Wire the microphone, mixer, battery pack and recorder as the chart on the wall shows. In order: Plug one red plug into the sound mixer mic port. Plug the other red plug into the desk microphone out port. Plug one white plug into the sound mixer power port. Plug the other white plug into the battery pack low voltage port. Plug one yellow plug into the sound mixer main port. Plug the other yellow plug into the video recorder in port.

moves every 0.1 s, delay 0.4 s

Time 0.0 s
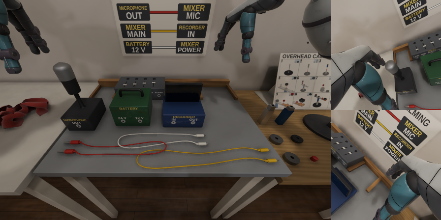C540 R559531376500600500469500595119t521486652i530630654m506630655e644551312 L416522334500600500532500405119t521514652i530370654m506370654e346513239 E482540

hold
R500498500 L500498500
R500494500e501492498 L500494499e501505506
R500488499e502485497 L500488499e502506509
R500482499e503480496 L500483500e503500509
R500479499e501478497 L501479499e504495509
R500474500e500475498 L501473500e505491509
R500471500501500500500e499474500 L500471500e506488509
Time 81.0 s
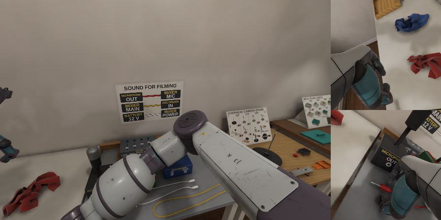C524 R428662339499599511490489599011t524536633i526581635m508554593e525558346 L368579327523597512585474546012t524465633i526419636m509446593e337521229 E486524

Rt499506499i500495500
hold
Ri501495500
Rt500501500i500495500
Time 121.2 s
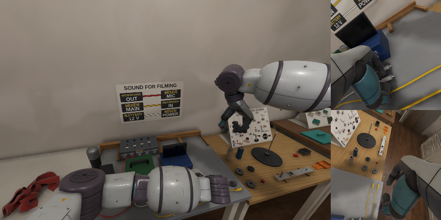C524 R573578377474597501597526498012t524535634i526581635m509554593e647525305 L536662367495599512541513410010t524463633i526420635m509446593e439592315 E486524

Li501505500
Lt500498500i500505500
Lt500498500i500505500
Lt499497500i500505500
Lt500496500i501505500
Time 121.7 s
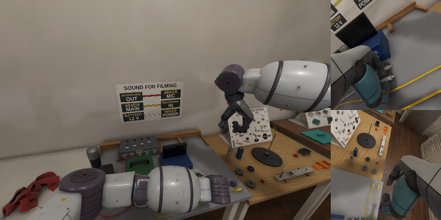C524 R573578377474597501597526498012t524535634i526581635m509554593e647525305 L536662367494599512541513410004t524459633i527425635m509446593e439592315 E486524

Lt500496500i501505500
Lt500499499i500502499
Lt501497498i501504497m500500497
Lt501496497i501505496m500501496
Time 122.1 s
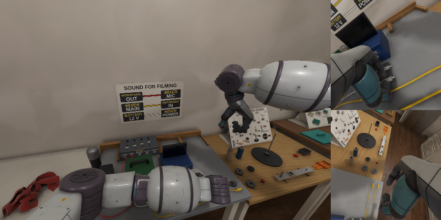C524 R573578377474597501597526498012t524535634i526581635m509554593e647525304 L536662367494599512541513410000t524457634i527430636m509446593e439592315 E486524

hold
Lt501494497i501506497m500500496
Lm500500496
L500501500m500500496
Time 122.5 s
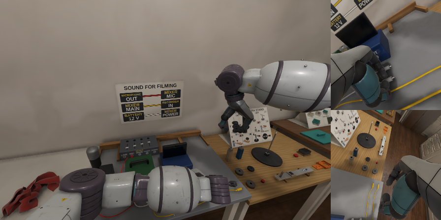C524 R573578377474597501597526498012t524535634i526581635m509554593e647525304 L536662367494599512541513410000t524457634i527431636m509446591e439592315 E486524

Lm500500496
hold
Lm500500496
hold
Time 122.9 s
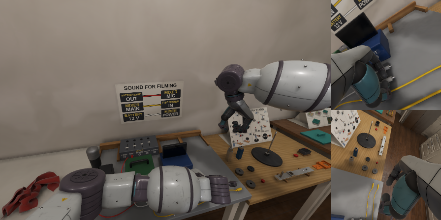C524 R573578377474597501597526498012t524535634i526581635m509554593e647525304 L536662367494599512541513410000t524457633i528431636m509446586e439592315 E486524

hold
L499490501t501490496i501510495m500498499
L497478502t502485493i503514491
L489468507498497499500t502484492i503516490m500498499e490466511
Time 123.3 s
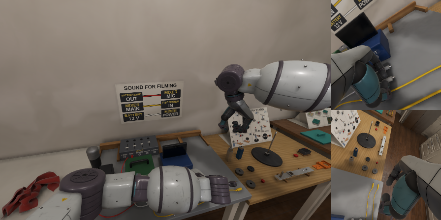C524 R573578377474597501597526498012t524535634i526581635m509554593e647525305 L536662367494599512541513410000t524457633i528431636m509446582e439592315 E486524

L479465511495494498500t502483492e485449515
L469462518494491497500e478454510
L463465520492488496500m500500499
L459472522493485496500
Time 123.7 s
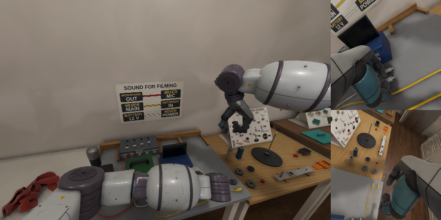C524 R573578377474597501597526498012t524535634i526581635m509554593e646525304 L535656368495599511541513410000t524456633i528431636m509445580e437586317 E486524

L459477522494483496500e478476501
L461477522494482495500e480475501
L464471523494482494500
L468467523493484492500
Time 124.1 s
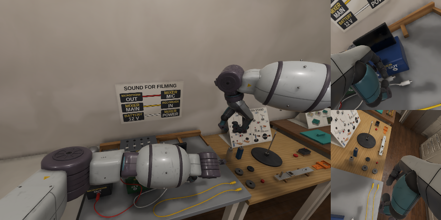C524 R573579377474597501597526498012t524535634i526581635m509554593e646525305 L522642375499600503554503416000t525456634i529431636m509444579e427573319 E486524

L473462524494485490500
L476468526494484491500e491478501
L479479528494484493500e500477503
L482487530494483494500
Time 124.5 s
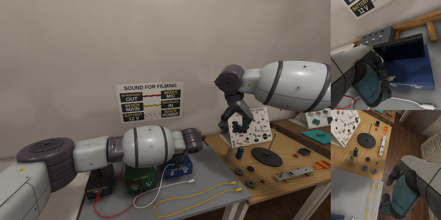C524 R573579377474597501597526498012t524535634i526581635m509554593e646525305 L506631383508600495574491433000t525456634i529431636m509444579e418565318 E486524

L483492530494482494500
L484498529495482495500
L484501528496482495500
L486507524497482495500
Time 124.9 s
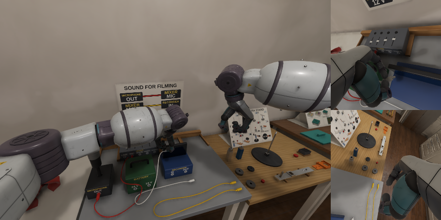C524 R573579377474597501597526498012t524535634i526581635m509554593e647525305 L497619395523597490585475453000t525456634i529431636m509444579e417557319 E486524

L487513521497482495500
L489520517498482495500
L490526514499482495500
L492533509500481495500
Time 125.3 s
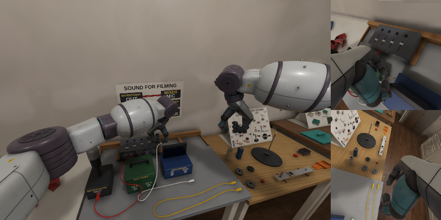C524 R573579377474597501597526498012t524535634i526581635m509554593e646525305 L490618406534594490591465479000t525456634i529431636m509444579e423559321 E486524

L493539505500481495500
L495542503500482495500t502485492
L495543502500483496500
L497540501501486497500
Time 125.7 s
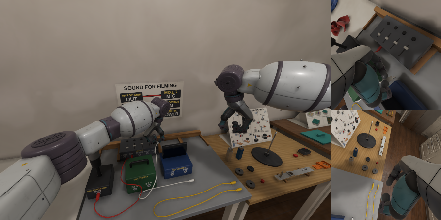C524 R573579377474597501597526498012t524535634i526581635m509554593e646525305 L486627414543590497590457505000t525456634i529431636m509444579e427565321 E486524

L498536500501489497500
L499529499
L500521498500498500500
L500510499
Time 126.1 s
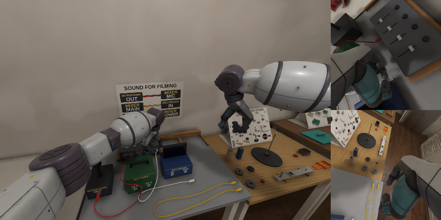C524 R573579377474597501597526498012t524535634i526581635m509554593e647525305 L484645415548587508583452528000t525456634i529431636m509444579e429576319 E486524

L500503500
hold
hold
L499500500503500501500
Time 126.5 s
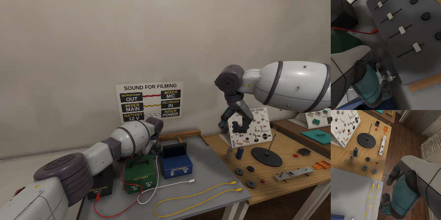C524 R573579377474597501597526498012t524535634i526581635m509554593e647525305 L484656415549586512580450534000t525456634i529431636m509444579e430580317 E486524

L498500501505500502500
L497501501506500502500
L497500501507500502500
L497500501507500502500
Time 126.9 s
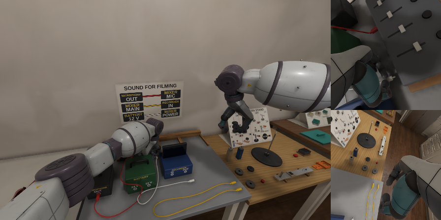C524 R573579377474597501597526498012t524535634i526581635m509554593e646525305 L484656415548587513580450533000t525456634i529431636m509444579e429580317 E486524

L498500501506500502500
hold
hold
Lt503485492i501516489
